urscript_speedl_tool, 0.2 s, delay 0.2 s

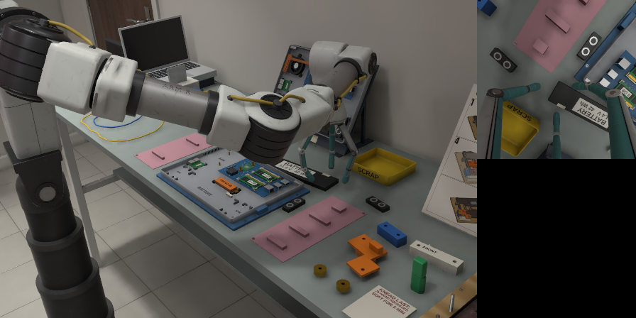R 173 644 1131, 0 100 0, -70 0 71, 77, tips 0 -45 199, 39 22 200, -39 23 200. Base. Camera 680, -4 46 89, 100 8 0

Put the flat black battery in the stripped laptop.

speedl(in_tool([-0.004, -0.001, 0.051, 0.00, 0.00, 0.00]), a=5)
rq_move(141)
set_thumb([0.000, 0.000, 0.000])
set_index([0.000, 0.000, 0.000])
set_middle([0.000, 0.000, 0.000])
set_base([0.000, 0.000, 0.00])
